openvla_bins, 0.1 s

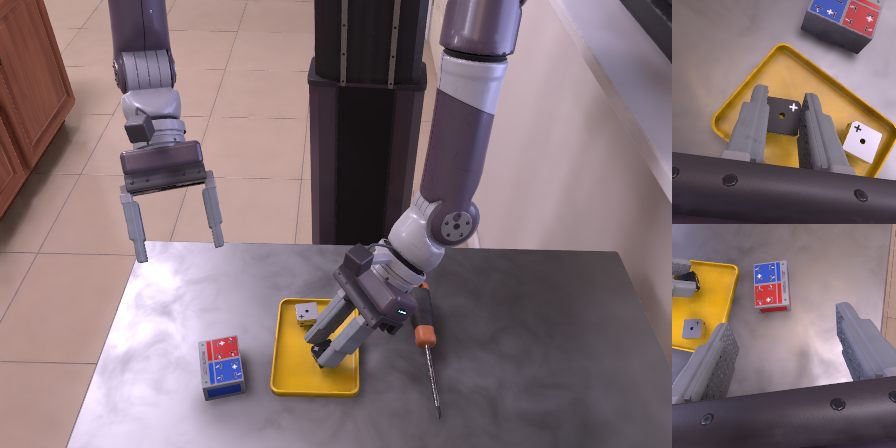R -193 26 743, 21 98 -3, -95 19 -24, 82. L -14 153 747, -63 74 22, -47 -59 65, 28. Camera 660, 1 -74 -67

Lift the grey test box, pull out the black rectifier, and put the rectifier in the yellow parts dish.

128 128 128 128 128 128 223 128 129 129 128 127 128 0
